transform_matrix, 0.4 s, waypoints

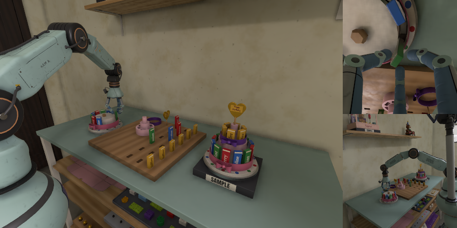R 572 268 945, -4 0 -100, 87 -49 -4, 29, tips 0 -24 146, 19 11 146, -19 11 146. Base. Camera -73 -555 1286, 79 51 -34, 55 -84 0
matrix: 0.486 0.873 -0.039 0.572 0.874 -0.486 0.002 0.268 -0.017 -0.035 -0.999 0.945; gripper: 0.029; thumb: 0.000 -0.024 0.146; index: 0.019 0.011 0.146; middle: -0.019 0.011 0.146
base: 0.000 0.000 0.000

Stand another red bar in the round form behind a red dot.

matrix: 0.273 0.962 -0.031 0.586 0.962 -0.273 -0.001 0.227 -0.010 -0.029 -1.000 0.990; gripper: 0.034; thumb: 0.000 -0.025 0.147; index: 0.022 0.012 0.147; middle: -0.022 0.012 0.147
